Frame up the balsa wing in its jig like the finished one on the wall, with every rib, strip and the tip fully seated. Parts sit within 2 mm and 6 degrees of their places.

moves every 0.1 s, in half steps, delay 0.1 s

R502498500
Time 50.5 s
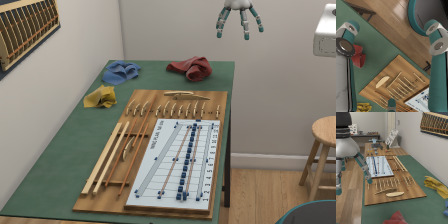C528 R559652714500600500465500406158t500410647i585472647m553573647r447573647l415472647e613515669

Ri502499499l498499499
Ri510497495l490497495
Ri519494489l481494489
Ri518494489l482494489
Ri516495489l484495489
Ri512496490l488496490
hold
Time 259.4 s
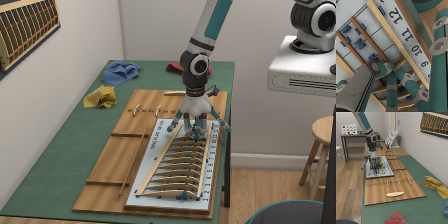C528 R513700596501600502487502401005t500491646i600467640m507509648r493509648l405469643e563552619

Rt500499499m500501499r500501499
R502500500t500497499i502499498m501502499r498502499l497499498
Rt500495500m502503500r498503500
Ri504499497l494498496
Ri508498494m501501500r499501500l491497493
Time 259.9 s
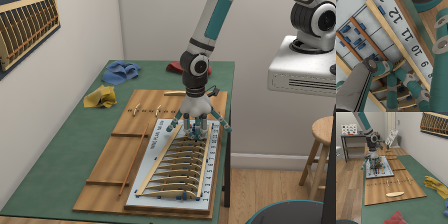C528 R513700595501600502487502401012t500487646i602467638m509512647r491512647l403468642e563552619

R502496502i509497493m500500499l487496490
R502488502i508497493r500500499l490497492
R502480502i505498495
R502470502i503499497m499500500
R502466502i504499497l496499497
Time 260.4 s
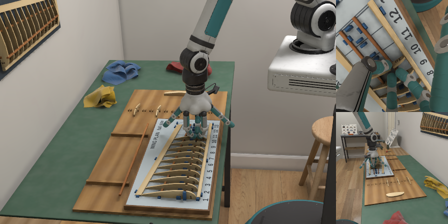C528 R513696596501600501487502401012t500486646i609464632m509511646r491512647l394465635e565550620

R502476500r501500500
Ri503499497l496499497
Rl496499496
Rl497499497
R502496504l497499497
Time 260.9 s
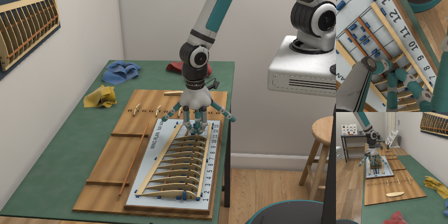C528 R513694595501600502487502401012t500486646i613463629m508511647r492512647l390464632e567548621

R498486508500506500500
R491476514500514500500
R477476527500524502500l497499497
R464480542500532500500
R456488550500536500500
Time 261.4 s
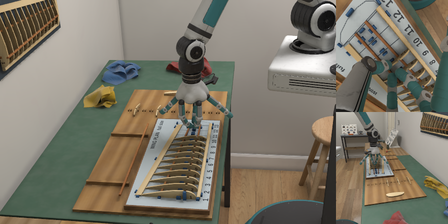C528 R508689601501600501471501404012t500486646i613463629m508511647r492512646l389464631e567547625

R456494554500538500500
R456496552500538502500
R456496552500536502500
R456498552500536500500
R458498554500536500500
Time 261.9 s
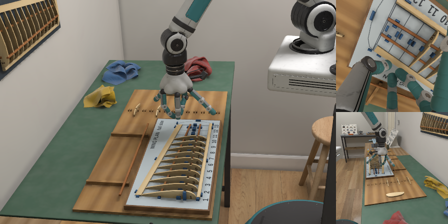C528 R496689615501600501440501420012t500486646i613463629m508511647r492512646l389464631e561550631

R456498552500538502500
R456498552500538502500
R456498552500536500500
R456498552500536500500
R458498552502536502500
